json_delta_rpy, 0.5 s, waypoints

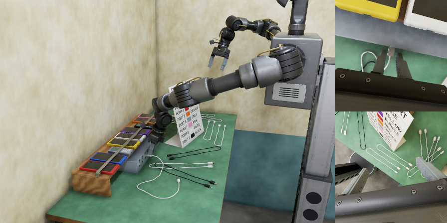R 485 -395 423, 21 31 -93, 82 -57 0, 110. L 665 159 56, 31 4 -95, 13 -99 0, 24. Base. Camera 50 1326 732, 39 -86 -33, -91 -41 0

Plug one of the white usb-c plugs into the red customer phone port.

{"right": {"position": {"x": -0.6, "y": 0.4, "z": 0.6}}, "left": {"position": {"x": -91.2, "y": 56.9, "z": 37.2}, "rotation": {"roll": -0.3, "pitch": 0.0, "yaw": -31.8}, "grip": 0.24}, "base": {"forward": 0.1, "left": 0.0, "turn_left": 0.0}}
